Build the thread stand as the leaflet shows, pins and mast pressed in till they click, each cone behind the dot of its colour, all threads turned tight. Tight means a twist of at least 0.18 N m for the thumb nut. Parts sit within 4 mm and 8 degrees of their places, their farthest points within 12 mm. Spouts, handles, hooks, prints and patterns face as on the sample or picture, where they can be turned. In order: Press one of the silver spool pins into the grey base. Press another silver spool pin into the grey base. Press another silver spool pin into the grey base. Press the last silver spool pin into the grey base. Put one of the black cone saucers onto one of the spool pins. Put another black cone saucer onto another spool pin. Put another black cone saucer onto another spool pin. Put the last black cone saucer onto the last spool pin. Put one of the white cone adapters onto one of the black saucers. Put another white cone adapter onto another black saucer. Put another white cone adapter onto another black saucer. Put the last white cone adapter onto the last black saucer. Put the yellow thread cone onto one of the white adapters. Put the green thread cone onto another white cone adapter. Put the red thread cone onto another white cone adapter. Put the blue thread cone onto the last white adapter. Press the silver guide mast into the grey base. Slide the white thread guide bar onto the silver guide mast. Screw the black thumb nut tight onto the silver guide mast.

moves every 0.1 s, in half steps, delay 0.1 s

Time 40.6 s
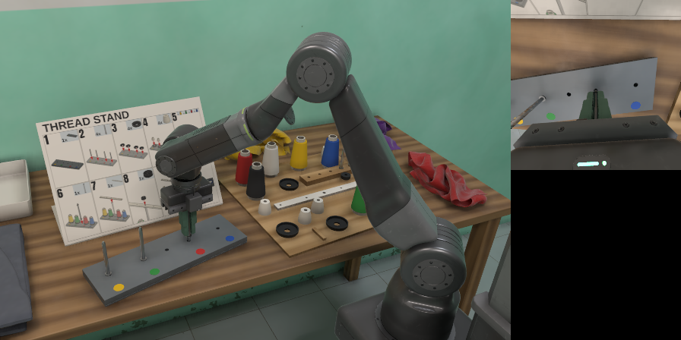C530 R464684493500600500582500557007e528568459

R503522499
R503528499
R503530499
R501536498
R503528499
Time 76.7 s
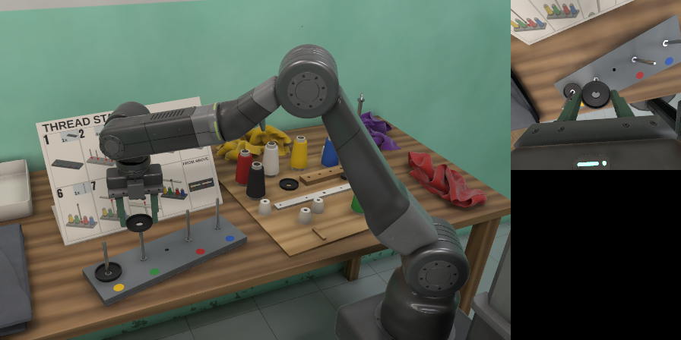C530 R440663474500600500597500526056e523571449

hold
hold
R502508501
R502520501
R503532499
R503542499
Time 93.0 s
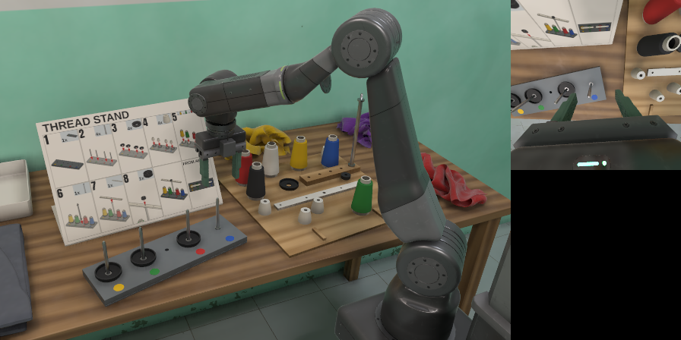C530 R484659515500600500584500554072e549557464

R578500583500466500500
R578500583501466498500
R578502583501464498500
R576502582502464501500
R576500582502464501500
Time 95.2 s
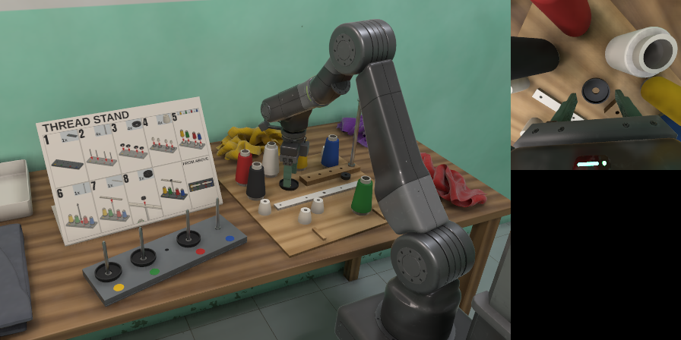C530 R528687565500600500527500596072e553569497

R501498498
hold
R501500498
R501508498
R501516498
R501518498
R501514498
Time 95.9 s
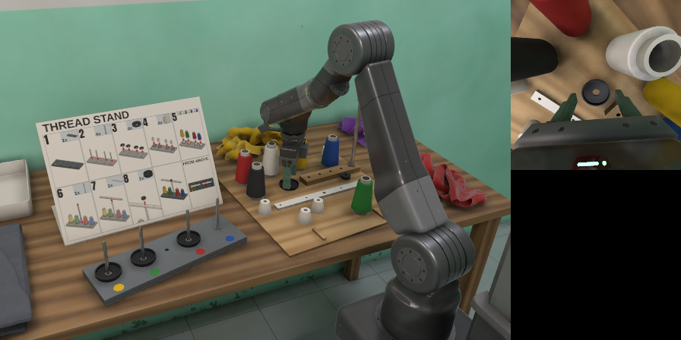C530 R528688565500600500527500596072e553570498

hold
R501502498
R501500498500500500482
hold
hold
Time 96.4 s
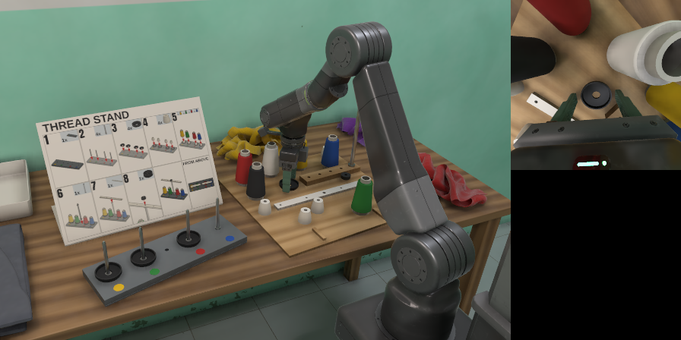C530 R528691564500600500527500596072e552571499

hold
hold
hold
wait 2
R503482499
R501460498
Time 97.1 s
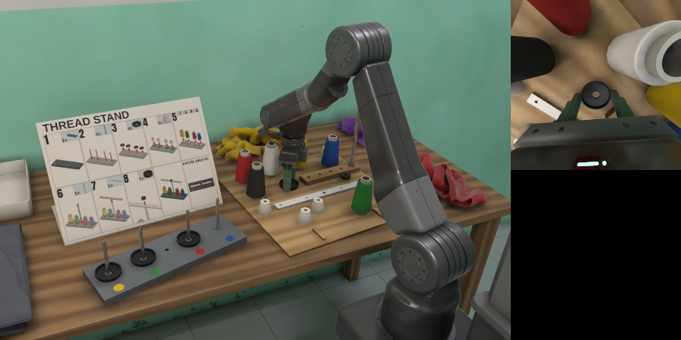C530 R528691564500600500527500596057e552571499

R498430495
R492408489
R484398480
R474400468
R462412452
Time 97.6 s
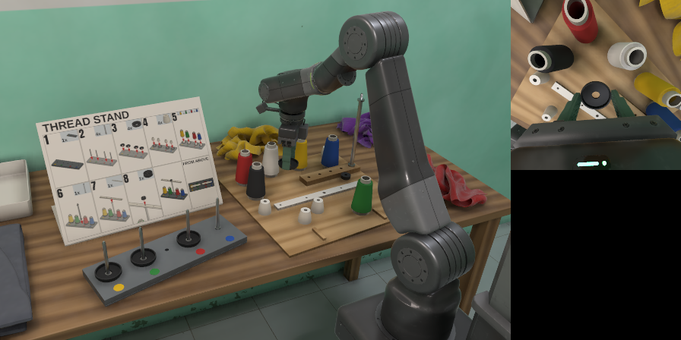C530 R526670562500600500527500596057e557564490

R452426438
R443446426
R435466419
R432484415
R430496414
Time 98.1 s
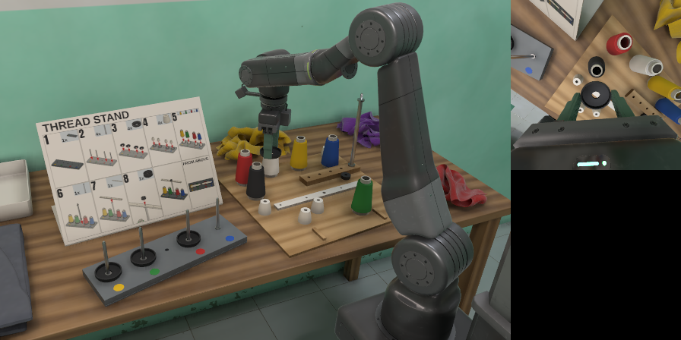C530 R511655543500600500527500596057e558557475

R430504414
R433510414
R433512414
R432516415
R435520419
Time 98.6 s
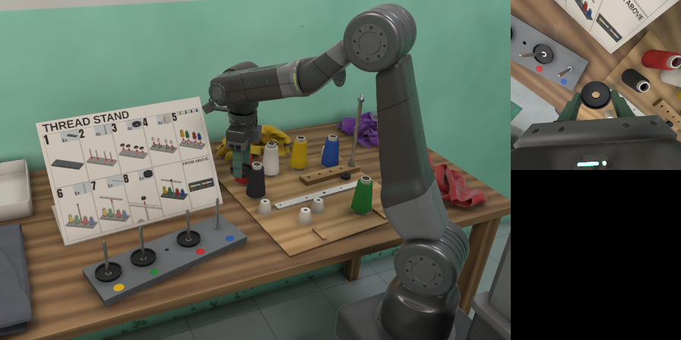C530 R492657520501600500527500596057e554556465

R441524425
R457524445
R476522469
R493512487
R500502496
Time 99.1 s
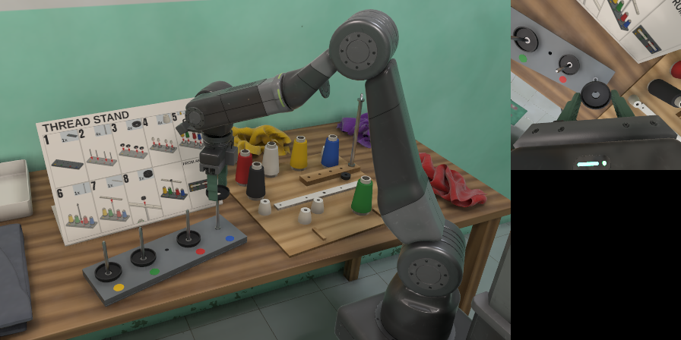C530 R480663506501600500527500596057e547558461

hold
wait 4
R504498502
hold
hold
hold
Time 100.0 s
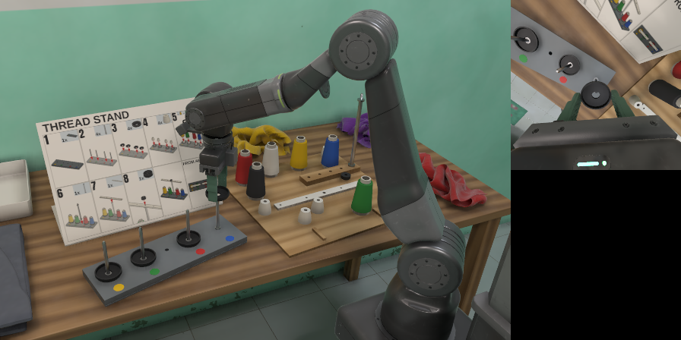C530 R480663506500600500527500596057e546558461

R503510499
R503522499
R503532499
R503542499
R503562499
R502574501
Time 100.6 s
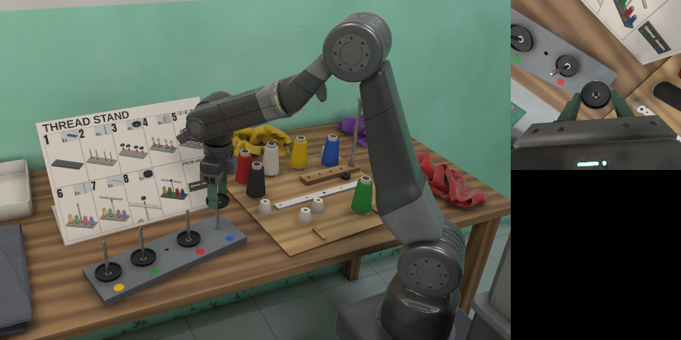C530 R481670506500600500527500596057e543560462

R502572501
R503556499
R503536499
R503520499
R503508499
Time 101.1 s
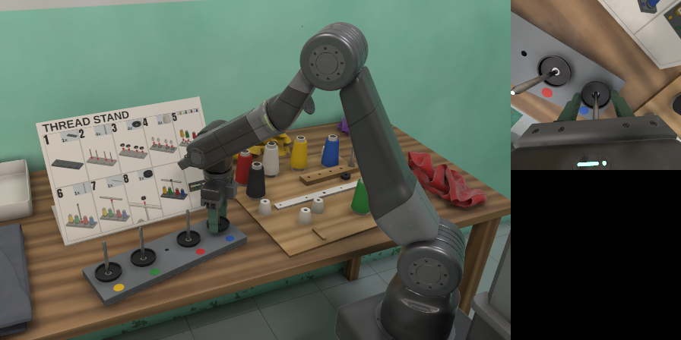C530 R481687506500600500527500596057e535565466

hold
hold
R503498499500500500511
hold
hold
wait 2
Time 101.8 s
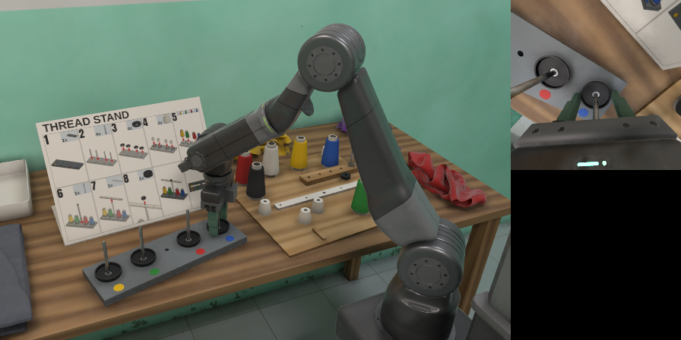C530 R481688506500600500527500596068e534565466

hold
R502496501
R504484500
R512472502500498500480
R544466510
R575466520502498501500
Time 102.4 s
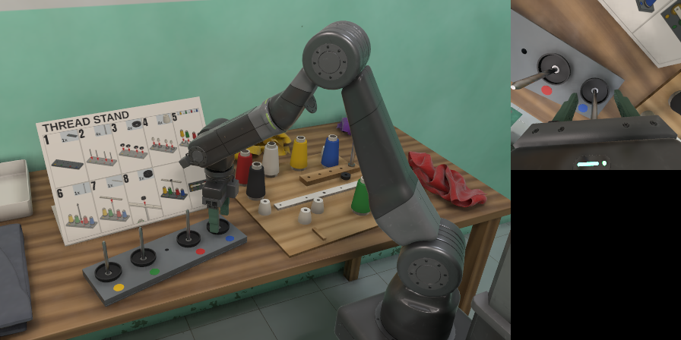C530 R482684506500600500526500597068e536564465

R596472525500496500500
R602480526500494500500
R604486527
R604488527500496500500
R604490527500496500500
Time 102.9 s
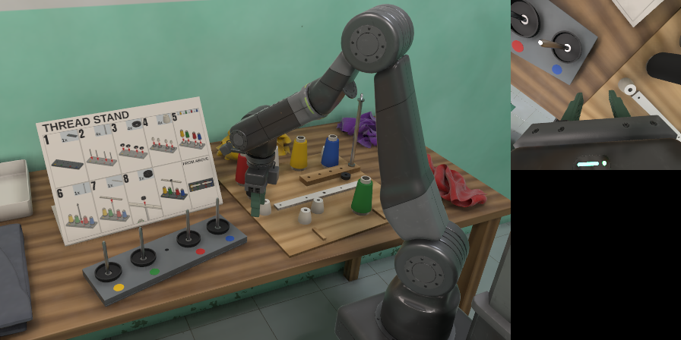C530 R508679513500600500523500597048e553556465

R604494527501496498500
R599500527501496498500
R591508525501496498500
R566514517501496498500
R538516509
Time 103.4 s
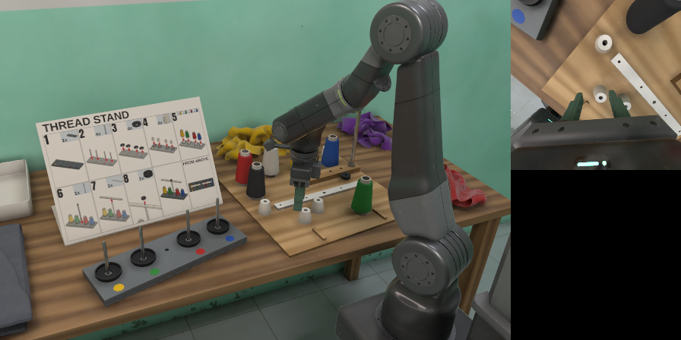C530 R533679520500600500519500598048e565553466

R516512504
hold
hold
hold
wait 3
R499500497
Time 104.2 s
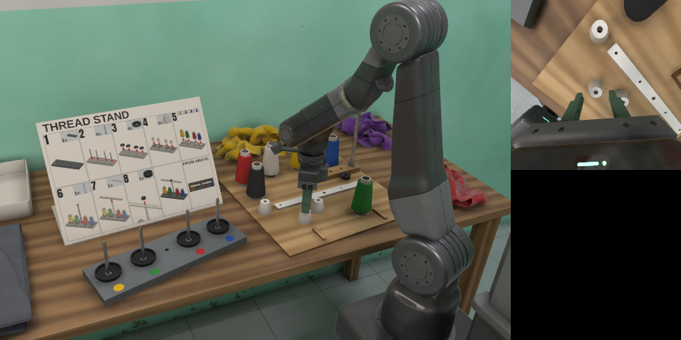C530 R537681521500600500518500598048e566553467

hold
hold
hold
R502508501
R502520501
R502534501
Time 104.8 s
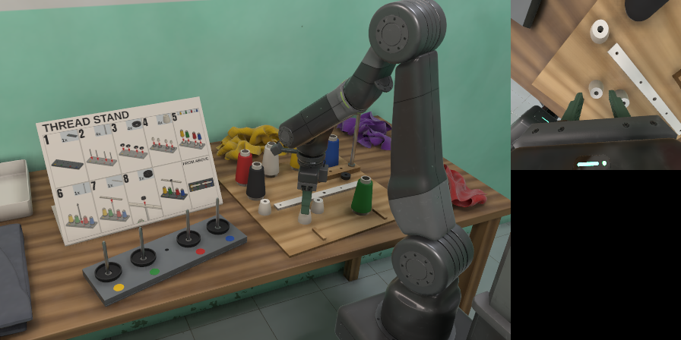C530 R536682521500600500518500598048e565553468

R500540500
R500534500
R501522498
R503510499
hold
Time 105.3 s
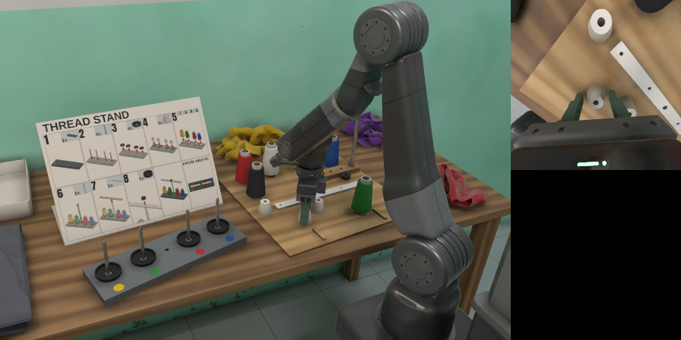C530 R536690521500600500518500598048e560556473

hold
R501498498500500500481
hold
hold
hold
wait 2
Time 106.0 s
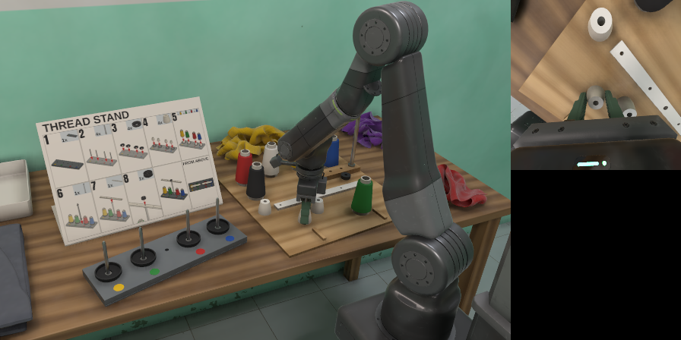C530 R537691521500600500518500598034e560556474

hold
R500498500500500500495
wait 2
R501500498
R501498498
R501482498
R496464495
R471446482
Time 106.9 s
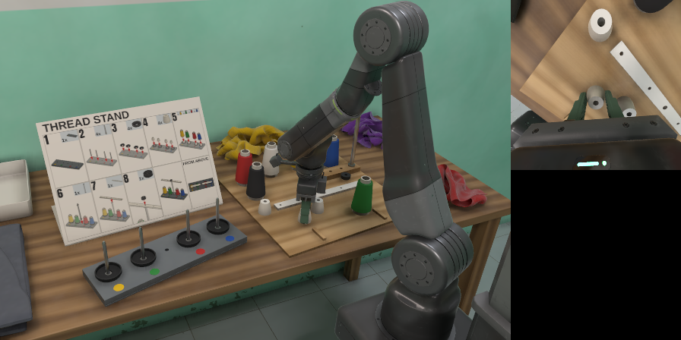C530 R536689521500600500518500598034e561556473

R444436469
R423440458
R412452452
R407462449499500502500
R405468448
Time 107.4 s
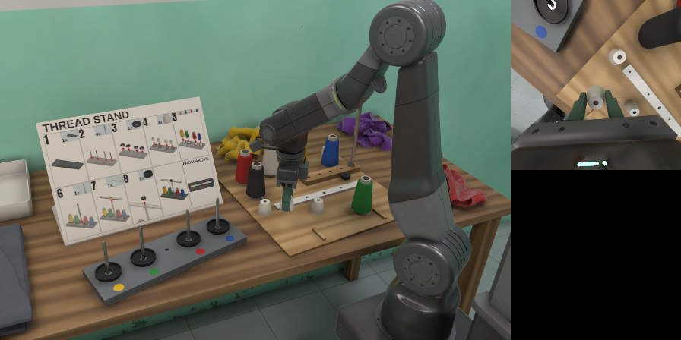C530 R521675513501600501518499598034e563552462

R405472448
R403474448
R403476448
R403478448
R403478448
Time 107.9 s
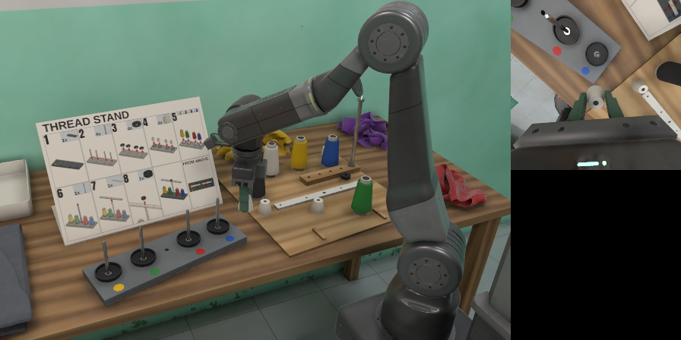C530 R495667499500600501518499598034e556553456

R402478449
R403478448
R403478448
R405476448
R405478448
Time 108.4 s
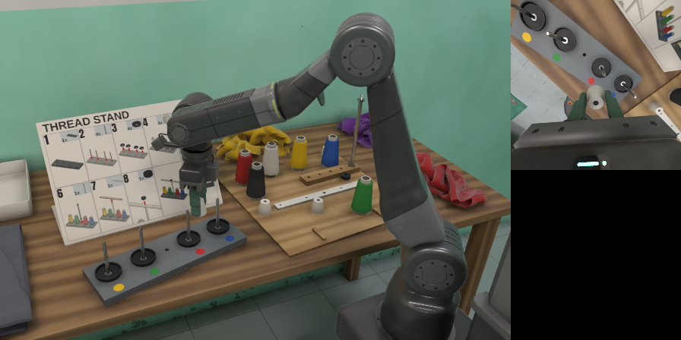C530 R468662485500600500518499598034e543558452

R405480448
R403482448
R403486448
R403492448
R407504449
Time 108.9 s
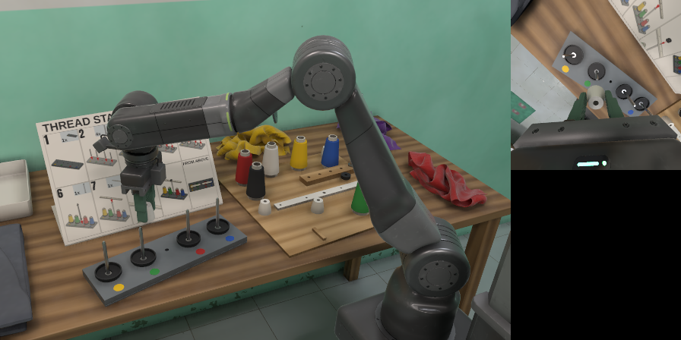C530 R442657471501600500518500598034e527568448

R416518454
R442528469
R472530485
R494518494
hold
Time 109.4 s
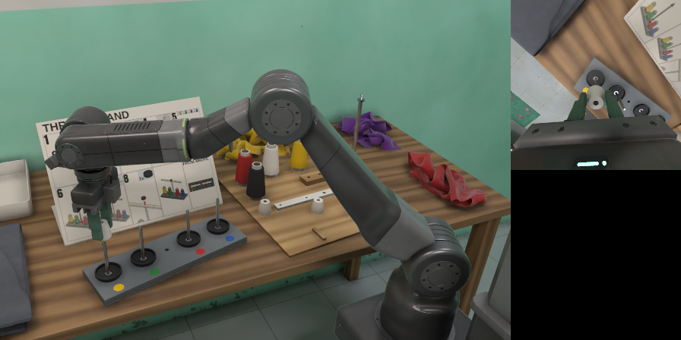C530 R424661461501600500518500598034e512580444

hold
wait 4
R504498502
hold
hold
hold
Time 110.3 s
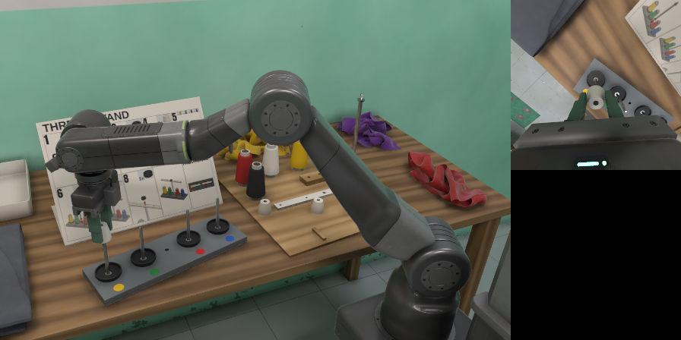C530 R424663461500600500518500598034e512580444

R504508497
R504518497
R503530499
R503540499
R503560499
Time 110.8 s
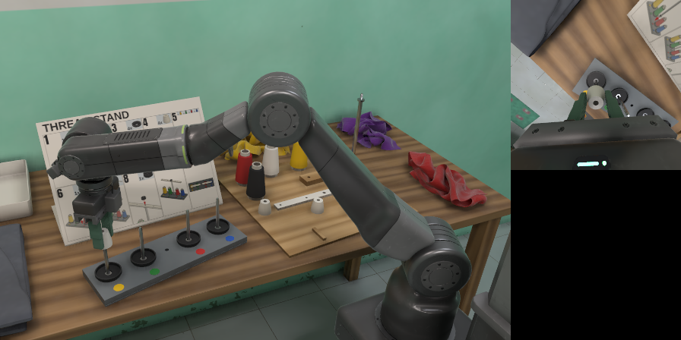C530 R424668461500600500518500598034e511581444

R503572499
R502568501
R502552501
R502534501
R503520499
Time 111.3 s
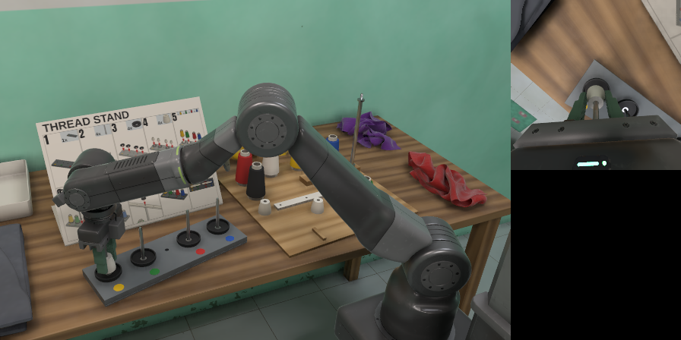C530 R424683461500600500518500598034e507586444

R503508499
hold
hold
R502498501500500500510
hold
R503498499
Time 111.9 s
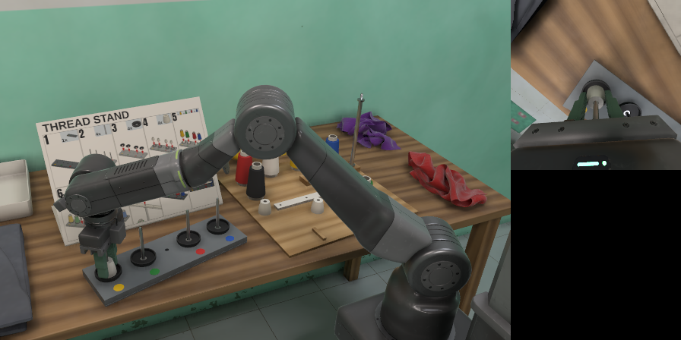C530 R424686461500600500518500598036e506587444

hold
R501494498500500500504
R502482501
R502464501
R507436504
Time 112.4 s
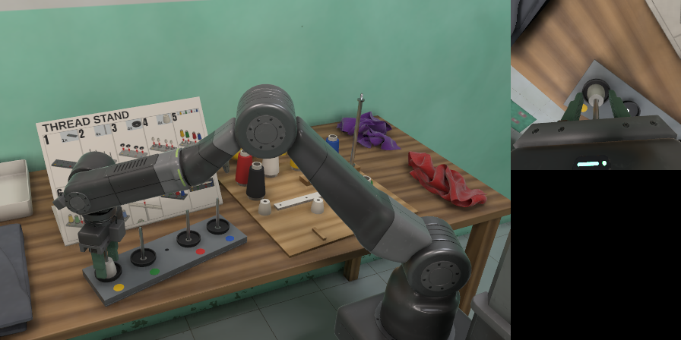C530 R424684461500600500518500598048e506586444

R515412506
R526400514
R540406522
R557420533
R573436542
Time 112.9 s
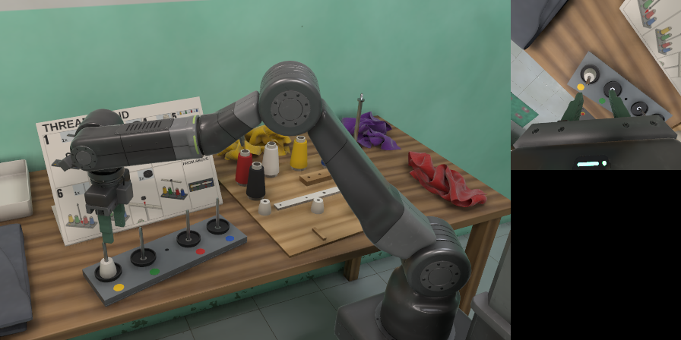C530 R429663464500600500518500598048e516576445

R585458548
R592478552
R593494555
R593506555
R594514553
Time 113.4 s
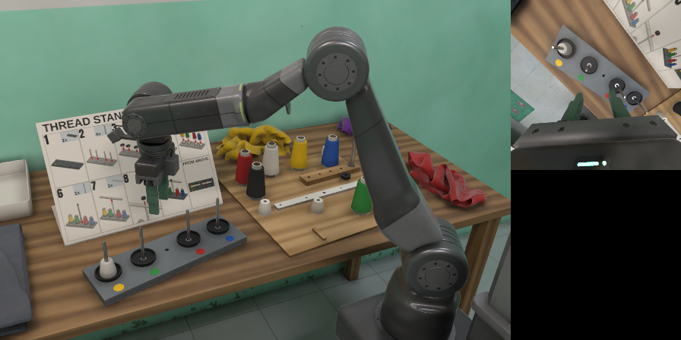C530 R453654478500600500518500598048e534563450

R592518552
R592520552
R591520554
R591520554
R592520552
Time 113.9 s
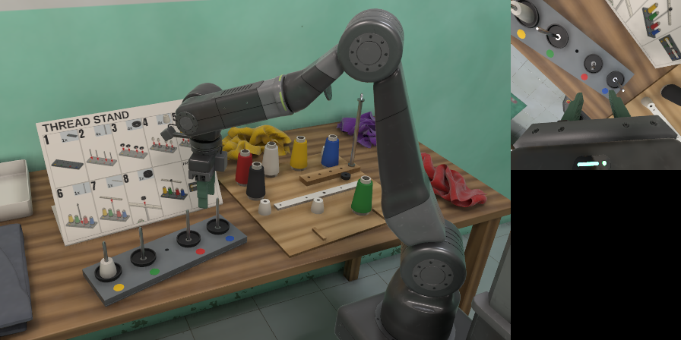C530 R478659493500600500518500598048e548556454

R594520553
R594520553
R591520554
R591520554
R592520552
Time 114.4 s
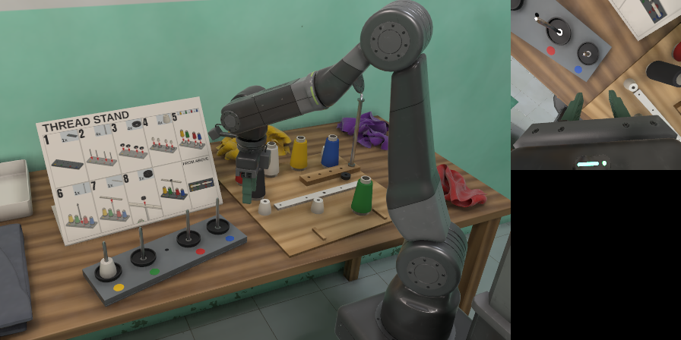C530 R502665507500600500518500598048e559553458

R592520552
R592522552
R591522554
R590524553
R590528551
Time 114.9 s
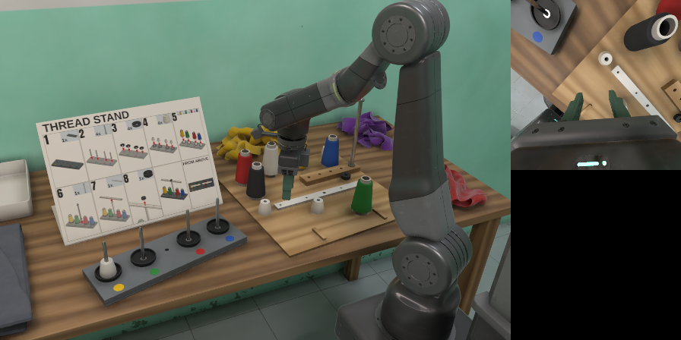C530 R524671520500600500518500598048e565552464

R587530549
R579532547
R557530533
R533526518
R512514507
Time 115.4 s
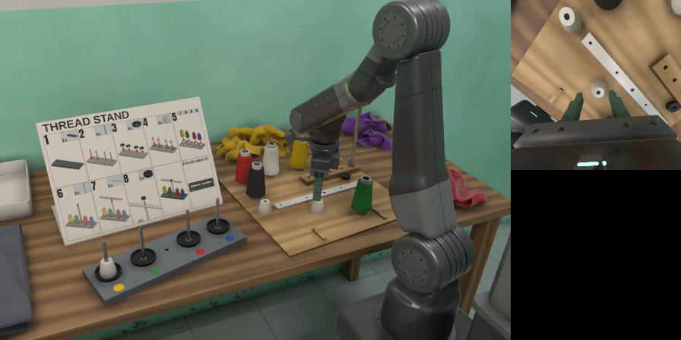C530 R546680533500600500518500598048e568554473

hold
hold
R501500498
hold
R500508500
R500520500
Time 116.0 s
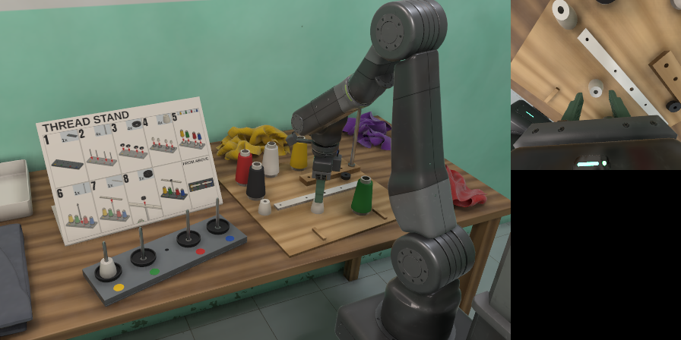C530 R546681534500600500518500598048e568554474

R500534500
R501540498
R501534498
R500522500
hold
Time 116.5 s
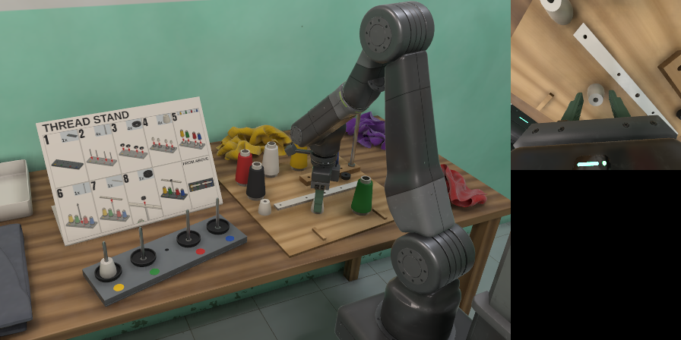C530 R546689534500600500518500598048e564557480

R501502498
hold
R501498498500500500481
hold
hold
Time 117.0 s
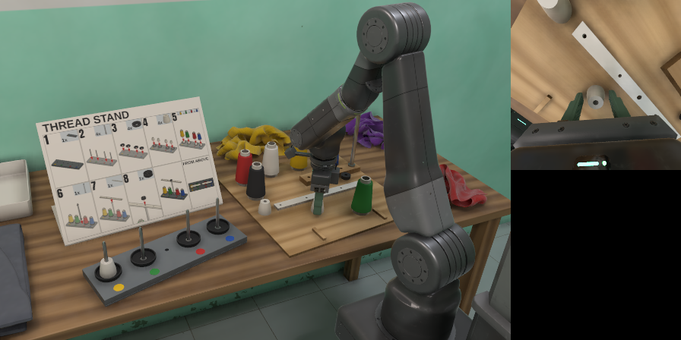C530 R546690534500600500518500598048e563558481

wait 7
R499500497
hold
hold
hold
R501484498
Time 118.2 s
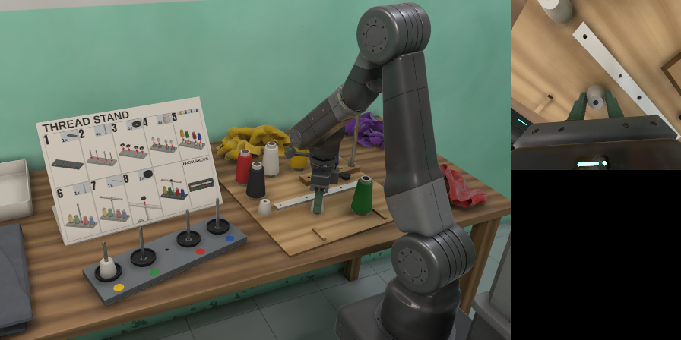C530 R546690534500600500518500598034e563558481

R497464496
R483436489
R465420481
R443420467
R428434456
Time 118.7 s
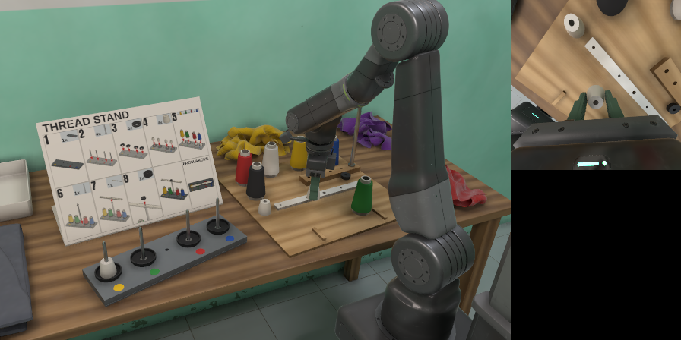C530 R541676531500600500518500598034e567554472

R415450452
R411460450
R408468448
R406476447
R404482446
